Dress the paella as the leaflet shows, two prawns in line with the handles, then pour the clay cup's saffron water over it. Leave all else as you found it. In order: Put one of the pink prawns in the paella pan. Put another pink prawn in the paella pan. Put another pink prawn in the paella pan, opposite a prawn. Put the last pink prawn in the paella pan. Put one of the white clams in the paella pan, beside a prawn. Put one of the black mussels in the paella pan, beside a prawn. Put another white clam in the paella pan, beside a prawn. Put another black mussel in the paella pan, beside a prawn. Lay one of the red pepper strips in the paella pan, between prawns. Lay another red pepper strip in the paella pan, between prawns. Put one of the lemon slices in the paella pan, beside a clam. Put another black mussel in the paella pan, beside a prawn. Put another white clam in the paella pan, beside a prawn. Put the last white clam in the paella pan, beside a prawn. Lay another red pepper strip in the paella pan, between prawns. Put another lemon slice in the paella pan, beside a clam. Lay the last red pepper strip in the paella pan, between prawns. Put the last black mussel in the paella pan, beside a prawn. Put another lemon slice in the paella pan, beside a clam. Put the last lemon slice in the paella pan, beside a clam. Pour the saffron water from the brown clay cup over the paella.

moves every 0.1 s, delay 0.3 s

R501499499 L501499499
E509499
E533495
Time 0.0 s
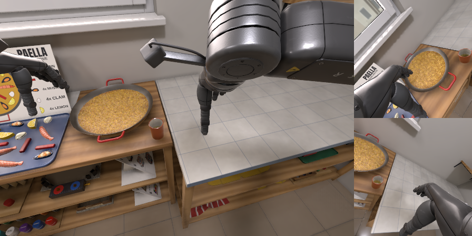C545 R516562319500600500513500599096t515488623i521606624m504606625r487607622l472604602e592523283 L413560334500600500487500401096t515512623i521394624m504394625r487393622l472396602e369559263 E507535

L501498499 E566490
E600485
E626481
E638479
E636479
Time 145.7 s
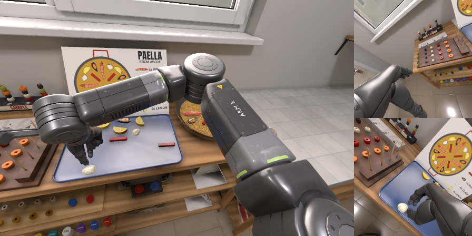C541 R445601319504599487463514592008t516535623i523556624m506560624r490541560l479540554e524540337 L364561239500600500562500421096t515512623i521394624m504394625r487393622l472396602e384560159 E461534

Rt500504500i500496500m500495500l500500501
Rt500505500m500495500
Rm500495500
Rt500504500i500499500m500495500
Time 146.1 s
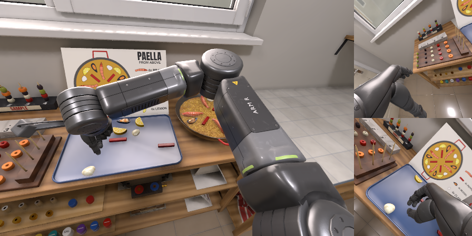C541 R449599324503600491458509590005t515535624i524553625m506557625r490540566l479539560e530539338 L364561240500600500562500421096t515512623i521394624m504394625r487393622l472396602e383561159 E461534

R501500499501499501500t500497500i500508500m500505500
R498501494506497503500t500490500i500515501m500512500
R494507489509494504500t500485500i501519501m500517500
R488517482507489503500t500483500i500517500m500518500
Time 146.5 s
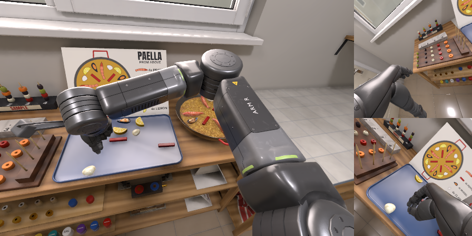C541 R449599323503600492457509590000t515539624i524552625m506552625r490540566l479539560e530538338 L364561240500600500562500421096t515512623i521394624m504394625r487393622l472396602e383561159 E461534

R485524479503487502500t500487500i500511499
R486520482500488501500 L501499500
R491511488500492500500t500497500i500502500
R497503494500496500500
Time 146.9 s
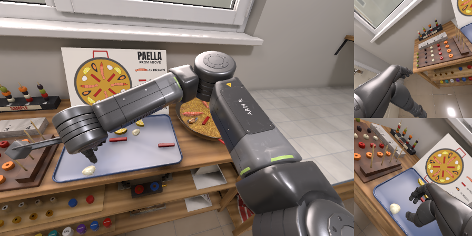C541 R444605318500600500447500585038t515521624i524573625m506574625r490540566l479539560e525541337 L364561240500600500562500421096t515512623i521394624m504394625r487393622l472396602e383561159 E461534

R500499498
hold
hold
R500505501494502496500
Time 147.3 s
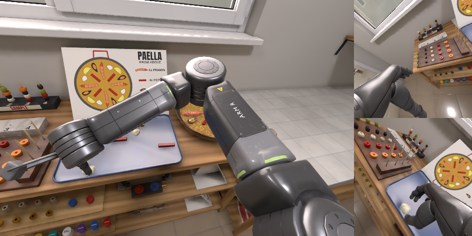C541 R442608315500600500440500580043t515518624i524576625m506576625r490540566l479539560e523543337 L364561240500600500562500421096t515512623i521394624m504394625r487393622l472396602e383561159 E461534

R499511502489503493500e495504499
R499516502488503491500
R500516502490501493500t500504500i500497500m500497500
R501513501494500496500t500506500i500495500m500495500
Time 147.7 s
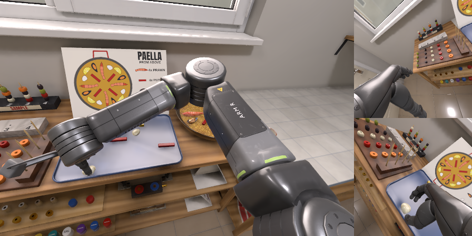C541 R441610315504600494442508581043t515518624i524575625m506576625r490540566l479539560e522544337 L364561240500600500562500421096t515512623i521394624m504394625r487393622l472396602e383561159 E461534

R501508500t500506500i500495500m500495500
Rt500505500i500495500m500495500
Rt500504500i500495500m500495500
Rt500504500i500495500m500495500
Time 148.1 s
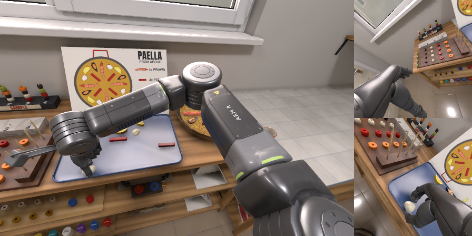C541 R441615315511598484444519581033t515523624i524571625m506571625r490540566l479539560e521547337 L364561239500600500562500421096t515512623i521394624m504394625r487393622l472396602e383560159 E461534

Rt500504500i500495500m500495500
Rt499500500i500495500m500495500
Rt500504499i500499499m500498499
Rt501509498i499498499m500498499r500500497l500500498
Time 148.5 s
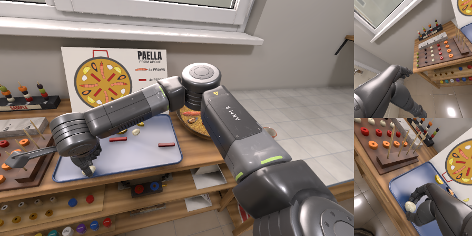C541 R441615315511598484444519581025t515526625i524566626m506566626r490540566l479539560e521547337 L364561239500600500562500421096t515512623i521394624m504394625r487393622l472396602e383560159 E461534

Rt501512497m500498498l501500497
Ri499496499m500496498r500500497
R502495500t501509498m500495498r500500497l501501497
R502487500r500500497
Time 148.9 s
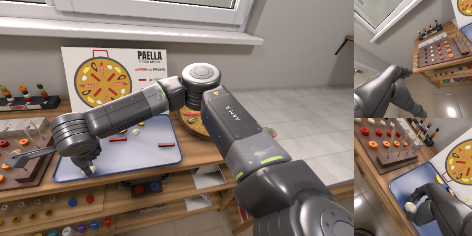C541 R441615315511598484444519581023t515528624i524565625m506566626r490540564l479539558e521547337 L364561239500600500562500421096t515512623i521394624m504394625r487393622l472396602e383560159 E461534

R503475502r500500497l500500498
R506464505501499501500r500500497l500500498
R514462513503497502500e523478503
R524468522506495505500r500501497l500501498
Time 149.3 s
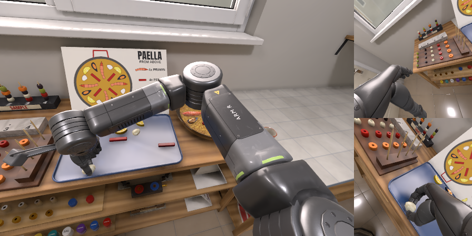C541 R442611315511598484444519581022t515528624i524565625m507565625r490540561l479540555e522545337 L364561239500600500562500421096t515512623i521394624m504394625r487393622l472396602e383560159 E461534

R534479532508492507500
R543490541509490508500
R549497547508489506500r500501499l500501499e577510505
R551500550505488504500e578511498
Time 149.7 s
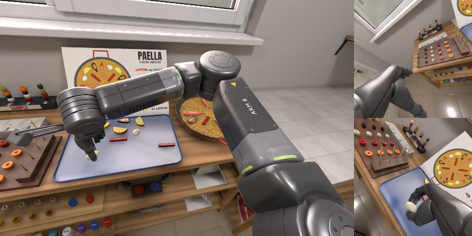C541 R449599323506599492438510578022t515528624i524565625m507565625r490541557l479540552e535539339 L364561240500600500562500421096t515512623i521394624m504394625r487393622l472396602e384561159 E461534

R550499550502488502500e572510491
R550499551501488501500r499501499
R551500551500488500500
R551501552500488500500
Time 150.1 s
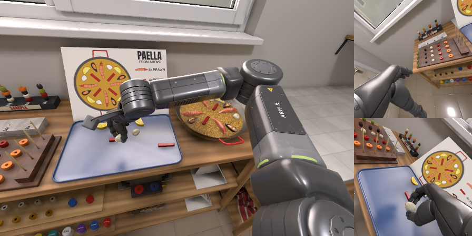C541 R467599342500600499427500568022t515528624i524565625m507565625r490542557l478541551e564543338 L364561239500600500562500421096t515512623i521394624m504394625r487393622l472396602e383561159 E461534

R550499552500488500500
R550499551501488500500
R550499551501487500500
R550499551501487500500
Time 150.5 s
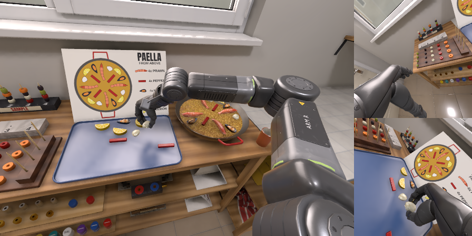C541 R486600362500600499417500555022t515528624i524565625m507565625r490542556l478541551e583549332 L363562240500600500562500421096t515512623i521394624m504394625r487393622l472396602e383561159 E461534

R549499551500487500500
R549500551500488500500e501501500
R546503547501489500500
R540506541501490500500
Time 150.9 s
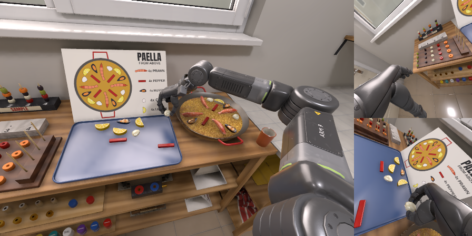C541 R505600382500600500409500541022t515528624i524565625m507565625r490542556l478541551e591552328 L363562240500600500562500421096t515512623i521394624m504394625r487393622l472396602e383561159 E461534

R530507530501492499500
R521506520501494499500
R512502510501497500500
R505500504
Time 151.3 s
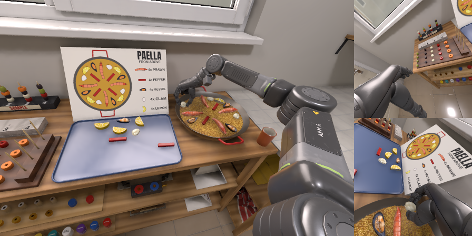C541 R521601397500600499404500529022t515528624i524565625m507565625r490542556l478541551e588553329 L364561239500600500562500421096t515512623i521394624m504394625r487393622l472396602e383560159 E461534

hold
hold
hold
hold
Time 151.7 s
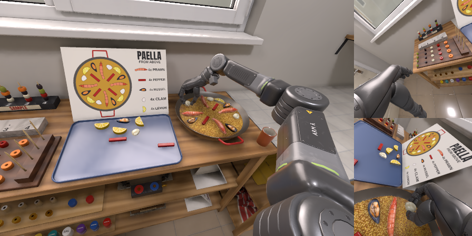C541 R524602401499600500403499526022t515528624i524565625m507565625r490542556l478541551e587553330 L364561239500600500562500421096t515512623i521394624m504394625r487393622l472396602e383561159 E461534

hold
R500498498
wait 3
R500505500500499500500
R500511500499499499500
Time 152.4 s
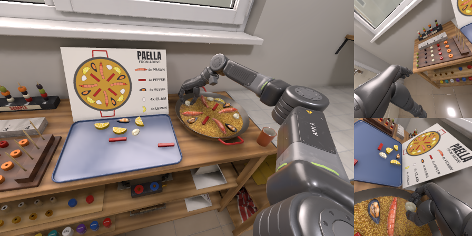C541 R524602400500600500404500526022t515528624i524565625m507565625r490542556l478541551e587553330 L364561239500600500562500421096t515512623i521394624m504394625r487393622l472396602e383561159 E461534

R500516500
R500515499
R500511499
R500507499t500506499i500497500m499496499r500501500
R500503499t500502500i500499500m500499500r500501500
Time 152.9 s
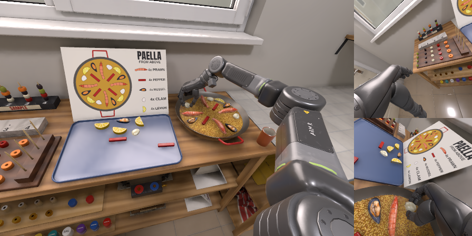C541 R524607401501600499403501525022t515528624i524565625m507565625r490542556l478541551e586555331 L364561239500600500562500421096t515512623i521394624m504394625r487393622l472396602e383561159 E461534

Rt500499500i500501500m500501500r500499500
Rt500499500i500502500m500502500r500499500
R501500499t500499500i500502500m500502500
Rt500498500i500503500m500502500
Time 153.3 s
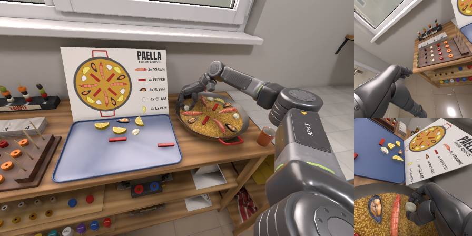C541 R524609401500600499403501525023t515527625i524565626m506566625r490543556l478541551e586555331 L364561239500600500562500421096t515512623i521394624m504394625r487393622l472396602e383561159 E461534

Rt500494500i500506500m500506500r500500501l500499501
Rt500493500i500507500m500507500r500498503l500499504
Rt500495500m500505500r500499506l500499503
Rr500499504l501499506
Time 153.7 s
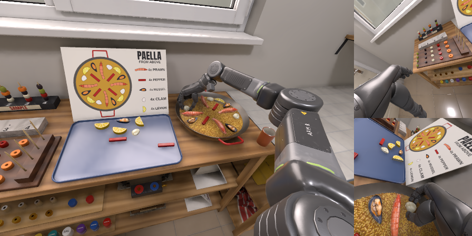C541 R524610400501600499403501525028t515525625i524568626m506569625r490542556l478541551e586555331 L364561239500600500562500421096t515512623i521394624m504394625r487393622l472396602e383561159 E461534

Rl501499504
R501495499r500500502l501499504
R501488499501500501500r500500502
R499478498r500500502
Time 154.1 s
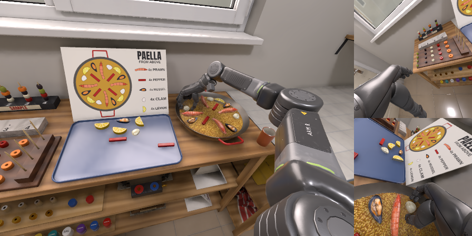C541 R524610400501600499403501525040t515519625i524574626m506575626r490540562l478540557e586555331 L364561239500600500562500421096t515512623i521394624m504394625r487393622l472396602e383561159 E461534

R495470495r500500502e501489500
R486471489t500499500i500501500m500501500r500500502
R476481480
R463492471
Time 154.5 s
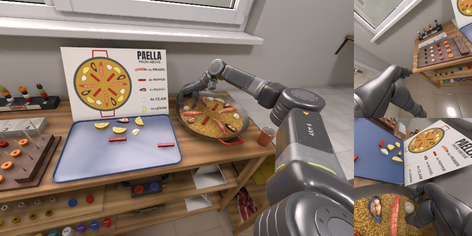C541 R524605400500600500403500525041t515519625i524574626m506575626r490540564l479539560e587553330 L364561239500600500562500421096t515512623i521394624m504394625r487393622l472396602e383560159 E461534

R452496463500499500500
R443498457e492495504
R439500453e486493507
R438506452e479493510
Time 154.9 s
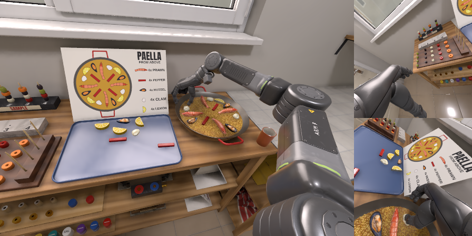C541 R513599393500600500403500525042t515518625i524575626m506575626r490540566l479539560e587552330 L364561240500600500562500421096t515512623i521394624m504394625r487393622l472396602e383561159 E461534

R438515453e473495512
R443520456500499501500
R452520462
R463513471
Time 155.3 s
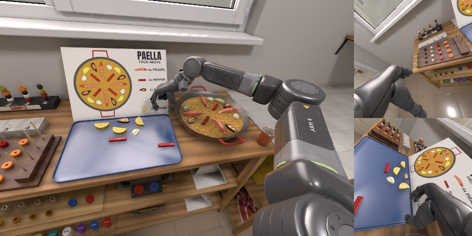C541 R490600375500600500403500525042t515518625i524575626m506576626r490540566l479539560e579549334 L364561240500600500562500421096t515512623i521394624m504394625r487393622l472396602e383561159 E461534

R475507480
R487502488
R496500495
hold
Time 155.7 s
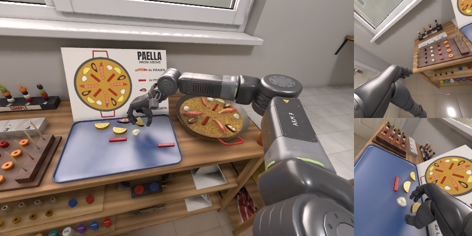C541 R472607362500600500403500524042t515518625i524575626m506576626r490540566l479539560e570549338 L364561240500600500562500421096t515512623i521394624m504394625r487393622l472396602e383561159 E461534

hold
hold
hold
R502505499501495506500
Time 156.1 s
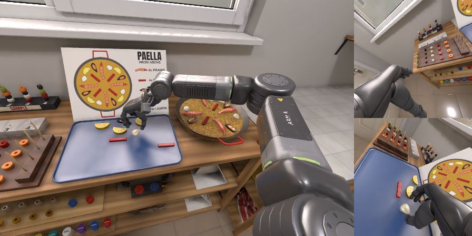C541 R469608360499600500403499524042t515518625i524575626m506576626r490540566l479539560e569549338 L364561239500600500562500421096t515512623i521394624m504394625r487393622l472396602e383561159 E461534

R502511498502490512500
R504516498503491514500
R503516499503496512500t500504500i500497500m500497500
R502513500501499507500t500506500i500494500m500494500
R501508500t500506500
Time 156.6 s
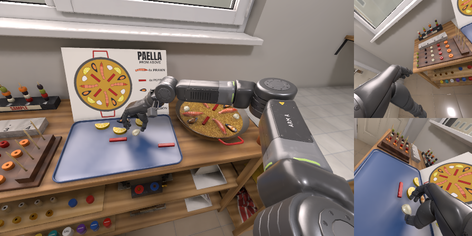C541 R469611360488599502402488515042t515518625i524575626m506576626r490540566l479539560e573554337 L364561240500600500562500421096t515512623i521394624m504394625r487393622l472396602e383561159 E461534

R500503500500500501500t500505500i500494500m500494500
Rt500505500i500494500m500494500
Rt500505500i500494500m500494500
Rt500505500i500494500m500494500
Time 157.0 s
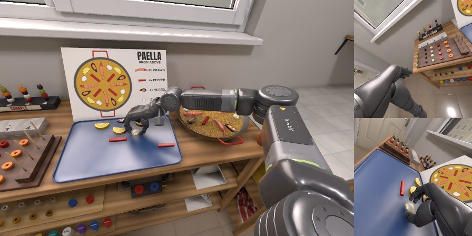C541 R469615360482598503403481514029t515525625i524569626m506569626r490540566l479539560e575557336 L364561240500600500562500421096t515512623i521394624m504394625r487393622l472396602e383561159 E461534

Rt500501499i500498499m500499499
Rt501506498i499497498m500498498r500500499l500500499
Rt501510497i499496498m500496498r500500497l501500497
Ri499496499
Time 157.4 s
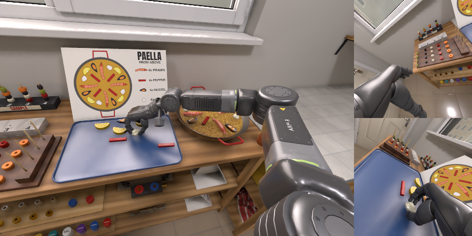C541 R469615360481598503403481514023t515527625i524564626m506564626r490540566l479539560e575557336 L364561240500600500562500421096t515512623i521394624m504394625r487393622l472396602e383561159 E461534

Rr500500497l501501497
R501494500r500500497l501500497
R501486500i499495499l500500498e500492500
R504474500500502500500r500500497l500500498
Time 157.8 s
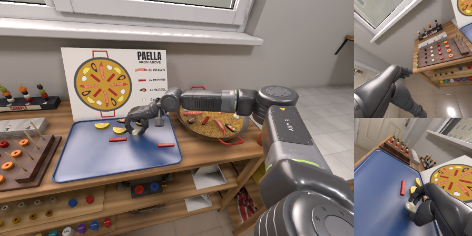C541 R469615360482598503403481514021t515528624i524564625m507564625r490540562l479539557e575557336 L364561240500600500562500421096t515512623i521394624m504394625r487393622l472396602e383561159 E461534

R509464500500504499500
R519462500499510496500r500501497l500501498
R532468502498518493500
R547479503496526490500
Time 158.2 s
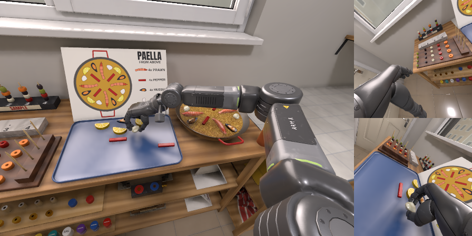C541 R471607360482598503403482516021t515528624i524564625m507564625r490540559l479539554e577553335 L364561239500600500562500421096t515512623i521394624m504394625r487393622l472396602e383561159 E461534

R561490505495533489500r500501499l500501499
R569496506495538491500
R574499507496541494500
R575499506498541497500r499501499l500501499
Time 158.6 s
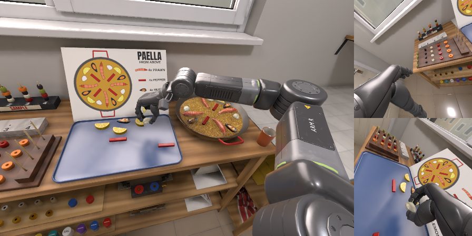C541 R487598361494600503411493545021t515528624i524564625m507564625r490541557l478540552e588550330 L364561239500600500562500421096t515512623i521394624m504394625r487393622l472396602e383561159 E461534

R576500506499541499500
R575500505499541499500
R575501506499541499500
R570504505499538499500e524513468
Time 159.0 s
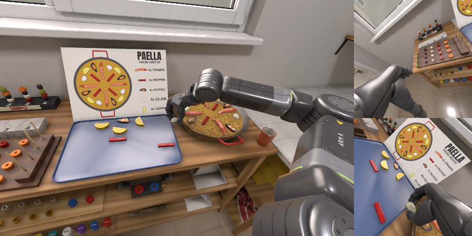C541 R515598363499600500447499585021t515528624i524564625m507564625r490542556l478542551e604554317 L364561240500600500562500421096t515512623i521394624m504394625r487393622l472396602e383561159 E461534

R561509505500534499500e519513472
R547510503500526499500e513511481 Le500500501
R531507502500517499500
R518502502500510499500
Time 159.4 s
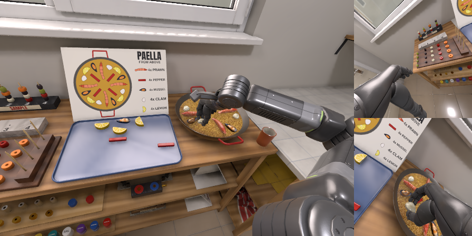C541 R542599365499600500495500600021t515528624i524564625m507564625r490542556l478542551e614559304 L364560239500600500562500421096t515512623i521394624m504394625r487393622l472396602e383561159 E461534

R508502500
hold
hold
hold
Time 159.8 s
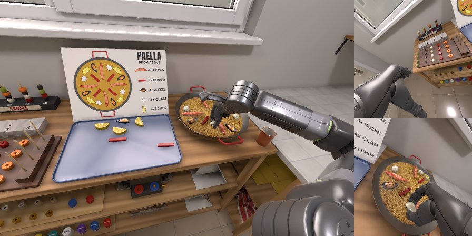C541 R551602366499600500512500599021t515528624i524564625m507564625r490542556l478542551e616561301 L364561240500600500562500421096t515512623i521394624m504394625r487393622l472396602e382561159 E461534

hold
hold
R499500501
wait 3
R499505499
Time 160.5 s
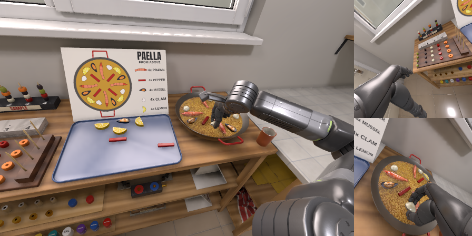C541 R551602366500600500512500599021t515528624i524564625m507564625r490542556l478542551e616561301 L364561240500600500562500421096t515512623i521394624m504394625r487393622l472396602e383561159 E461534

R499512499
R499517500
R500516500
R500512500
R500508499t500506499i500497499m500497499r500501500
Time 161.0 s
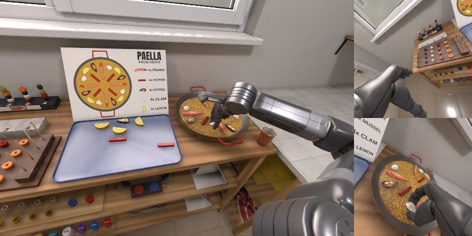C541 R550605366500600500512500599021t515528624i524564625m507564625r490542556l478542551e616561301 L364561240500600500562500421096t515512623i521394624m504394625r487393622l472396602e383561159 E461534

R500504500t500502500i500499500m500499500
Rt500499500i500501500m500501500r500499500
Rt500499500i500502500r500499500
R500500499t500499500i500502500m500502500
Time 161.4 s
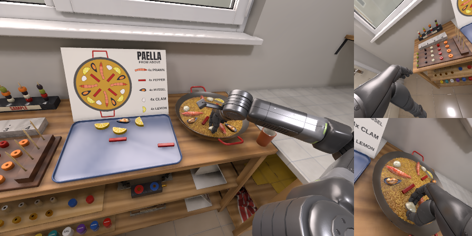C541 R550610366500600500512500599022t515528624i524564625m507564625r490542556l478542551e616560301 L364561240500600500562500421096t515512623i521394624m504394625r487393622l472396602e383561159 E461534

Rt500498500i500503500m500503500
Rt500494500i500506500m500507500r500500501l500499501
Rt500493500i500507500m500508500r500499504
Rt501496500l501498505
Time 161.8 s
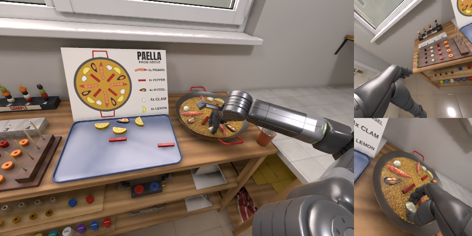C541 R550610366500600500512500599025t515526624i524566626m507566625r490542556l478542551e616560301 L364561240500600500562500421096t515512623i521394624m504394625r487393622l472396602e383561159 E461534

Rr500499507l501499503
Rl501499505
R500495500499500500500r500500504l501499504
R500488500r500500502l500499504
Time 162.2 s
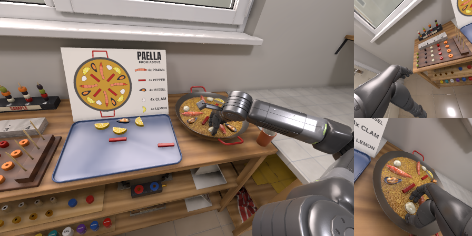C541 R550610366500600500512500599039t515520624i524573626m507574625r490541560l478540554e616560301 L364561240500600500562500421096t515512623i521394624m504394625r487393622l472396602e383561159 E461534

R497479500r500500502l500500502
R493471498500499500500r500500501
R484472494500497500500t500505500i500494500m500495500
R472481488500495500500
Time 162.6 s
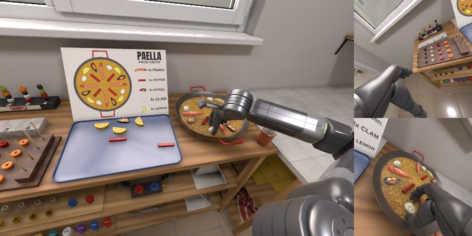C541 R550608366500600499512501599040t515520624i524574626m507574625r490540565l478539559e616560302 L364561240500600500562500421096t515512623i521394624m504394625r487393622l472396602e383561159 E461534

R458491483500493500500t500505500m500495500
R444497478500491500500t500504499m500498499
R435499474500489500500t500501500m500498500
R431500472500488500500e455480545
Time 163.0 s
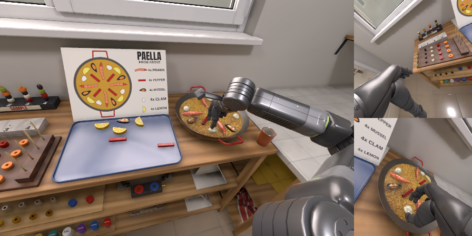C541 R543599363500600500508500600030t515524624i524569626m507570625r490540566l478539559e612558308 L364561240500600500562500421096t515512623i521394624m504394625r487393622l472396602e383561159 E461534

R434507473500489500500e453481541
R443521476500491500500e451486536
R457528481499493500500e461494526
R471521487499495500500
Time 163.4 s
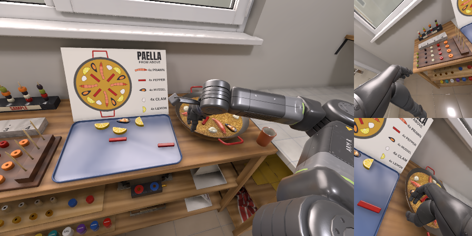C541 R518599353500600500494500600027t515526624i524568626m507568625r490540566l478539559e597551324 L364561240500600500562500421096t515512623i521394624m504394625r487393622l472396602e383561159 E461534

R484507494500497501500
R495503497
R500500499
hold
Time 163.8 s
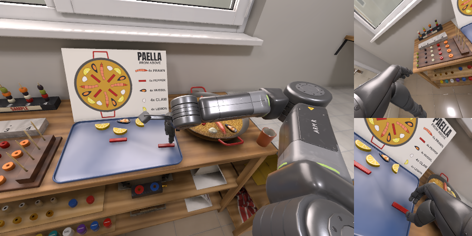C541 R502608347501600499485501599027t515526624i524568626m507568625r490540566l478539559e584550332 L363562240500600500562500421096t515512623i521394624m504394625r487393622l472396602e383561159 E461534

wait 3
R501499500
hold
hold
R502505500
R502512500500501500500
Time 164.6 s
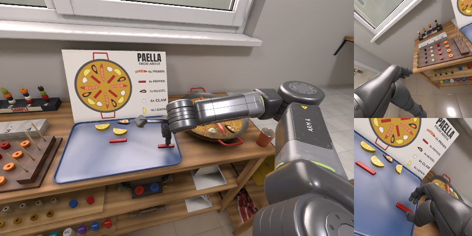C541 R501609347500600499484501599027t515526624i524568626m507568625r490540566l478539559e584551332 L363562240500600500562500421096t515512623i521394624m504394625r487393622l472396602e383561159 E461534

R502519500
R501519500501501501500t500502500i500497500m500497500
R501515500t500505500i500494500m500495500
R501509499m500495500
Rt500504500i500494500m500494500
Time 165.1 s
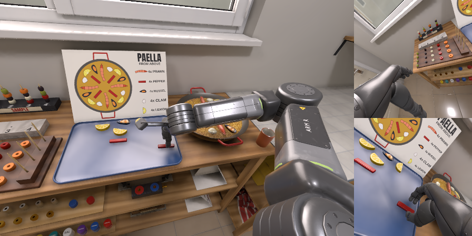C541 R502614347500600499485501599027t515526624i524568626m507568625r490540566l478539559e583553333 L363562240500600500562500421096t515512623i521394624m504394625r487393622l472396602e383561159 E461534

R500501500t500504500i500494500m500494500
Rt499504500i500494500m500494500
Rt499499500m500497500
Rt500505499i499498499m499498499
